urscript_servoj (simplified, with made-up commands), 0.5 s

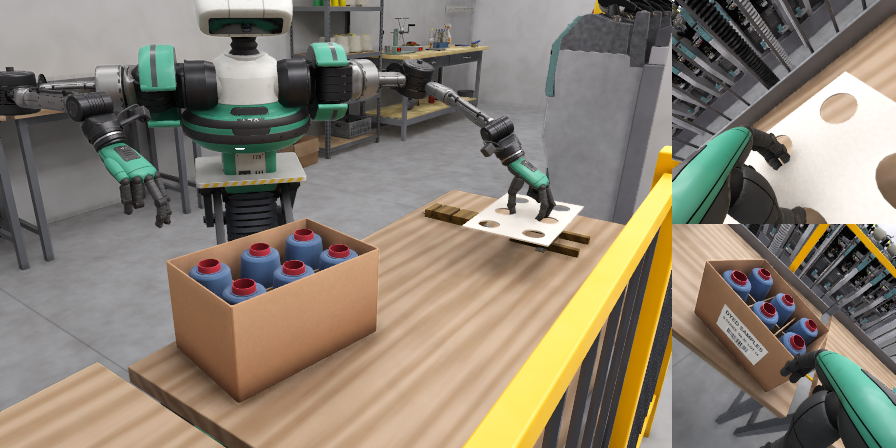R joints 67 90 -60 132 91 -55 -1, 398 -233 229, 0 -2 -100, 73 69 -1, 84, tips 15 -3 124, 24 96 126, 6 96 126, -10 40 66, -21 39 59. L joints 98 119 -108 104 61 -42 39, 307 657 120, 0 1 -100, -76 -65 0, 49, tips 15 -11 124, 23 -76 125, 6 -76 125, -10 -43 56, -22 -42 51. Torso joints 261. Base. Camera 1441 -106 597, -90 22 -37, 23 97 0
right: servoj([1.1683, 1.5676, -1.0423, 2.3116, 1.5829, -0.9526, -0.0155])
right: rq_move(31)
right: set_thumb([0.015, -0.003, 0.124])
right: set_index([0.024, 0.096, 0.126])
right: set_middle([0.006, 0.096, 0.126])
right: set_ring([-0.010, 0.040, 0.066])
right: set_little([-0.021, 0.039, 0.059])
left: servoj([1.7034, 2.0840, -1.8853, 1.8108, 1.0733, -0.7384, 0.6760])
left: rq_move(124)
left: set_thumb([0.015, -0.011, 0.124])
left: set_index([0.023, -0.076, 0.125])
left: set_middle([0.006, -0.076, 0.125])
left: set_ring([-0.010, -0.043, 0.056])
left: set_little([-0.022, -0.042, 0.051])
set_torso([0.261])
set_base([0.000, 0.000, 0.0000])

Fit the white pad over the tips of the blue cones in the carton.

right: servoj([1.1686, 1.5674, -1.0421, 2.3108, 1.5840, -0.9528, -0.0162])
right: set_thumb([0.015, -0.002, 0.125])
left: servoj([1.7376, 2.0402, -1.8462, 2.1476, 0.8818, -1.0004, 1.0054])
left: rq_move(163)
left: set_thumb([0.017, -0.039, 0.119])
left: set_index([0.023, -0.061, 0.122])
left: set_middle([0.005, -0.062, 0.121])
left: set_ring([-0.010, -0.042, 0.056])
left: set_little([-0.021, -0.041, 0.052])
